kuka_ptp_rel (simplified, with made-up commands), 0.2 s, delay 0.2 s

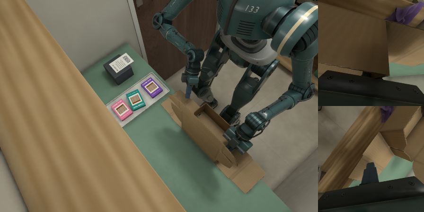R joints 34 28 -77 122 12 -79 119, 357 -3 45, 48 28 -83, 44 74 51, 0. L joints -13 21 5 119 18 -66 6, 434 316 36, 65 -1 -76, 1 100 0, 2. Torso joints 440. Base. Camera 732 393 1060, -20 -40 -90, -77 63 -10

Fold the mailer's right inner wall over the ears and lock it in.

R: PTP_REL {A1 -0.39, A2 4.09, A3 -7.66, A4 0.62, A5 -12.03, A6 4.79, A7 -6.07}
R: GRIP(0.4)
L: GRIP(0.0)
